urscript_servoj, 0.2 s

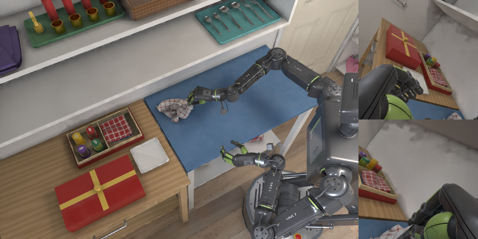R joints 87 43 -99 96 11 -49 87, 672 -180 966, 59 1 -81, 81 7 59, 0, tips 14 39 125, 22 49 125, 4 49 126, -13 47 122, -27 49 109. L joints 55 37 -79 141 -15 -94 158, 451 51 1012, 70 -67 -25, -69 -72 1, 40, tips 15 -20 124, 21 -74 125, 4 -75 125, -12 -75 122, -27 -77 109. Torso joints 374. Base. Camera 488 698 2206, 15 -52 -84, -97 -22 -4
servoj([1.5249, 0.7561, -1.7235, 1.6756, 0.1852, -0.8535, 1.5189]) # right
rq_move(255) # right
set_thumb([0.014, 0.039, 0.125]) # right
set_index([0.022, 0.049, 0.125]) # right
set_middle([0.004, 0.049, 0.126]) # right
set_ring([-0.013, 0.047, 0.122]) # right
set_little([-0.027, 0.049, 0.109]) # right
servoj([0.9667, 0.6538, -1.3733, 2.4645, -0.2578, -1.6466, 2.7603]) # left
rq_move(149) # left
set_thumb([0.015, -0.020, 0.124]) # left
set_index([0.021, -0.074, 0.125]) # left
set_middle([0.004, -0.075, 0.125]) # left
set_ring([-0.012, -0.075, 0.122]) # left
set_little([-0.027, -0.077, 0.109]) # left
set_torso([0.374])
set_base([0.000, 0.000, 0.0000])

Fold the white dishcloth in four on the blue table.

servoj([1.6009, 0.7551, -1.7211, 1.7364, 0.3261, -0.9236, 1.4774]) # right
set_thumb([0.016, 0.055, 0.120]) # right
set_index([0.021, 0.041, 0.122]) # right
set_middle([0.005, 0.045, 0.124]) # right
set_ring([-0.012, 0.047, 0.122]) # right
set_little([-0.028, 0.049, 0.109]) # right
servoj([0.9678, 0.6530, -1.3713, 2.4657, -0.2553, -1.6482, 2.7588]) # left
set_thumb([0.015, -0.019, 0.124]) # left
set_base([0.000, 0.000, 0.0002])
